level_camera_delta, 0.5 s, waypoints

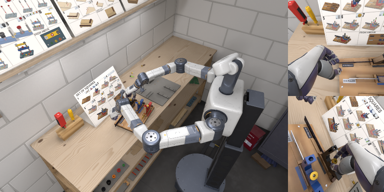R -113 1160 1152, 0 100 0, -99 0 -12, 6, tips 15 32 124, 16 62 125, 6 44 72, -10 40 64, -21 39 57. L -185 1105 950, 27 91 32, 96 -24 -11, 18, tips 15 -31 124, 21 -64 125, 4 -63 125, -12 -64 122, -27 -66 110. Base. Camera 1253, 0 70 72, 100 1 0

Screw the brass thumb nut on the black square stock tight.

R499500500500621500494t501506499i501494498m500500495r500500495l500501496 L500500500500500500501t500500500i500499500l500500500 B500500500
